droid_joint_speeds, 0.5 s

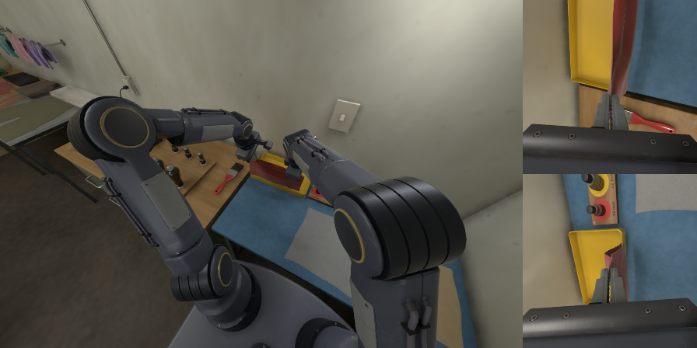R joints -63 52 -31 79 -7 50 134, 502 122 1028, 39 0 -92, -92 -1 -39, 2. L joints 28 15 24 104 -34 41 -79, 501 316 1028, 39 0 -92, -92 0 -39, 2. Torso joints 528. Base. Camera 41 38 1539, 58 31 -76, 47 -88 0

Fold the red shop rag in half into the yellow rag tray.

[0.11, 0.13, -0.04, -0.21, -0.03, -0.08, -0.04, 1.00, -0.09, 0.18, -0.05, -0.19, -0.15, -0.13, 0.11, 1.00, 0.000, 0.000, 0.000, 0.000]
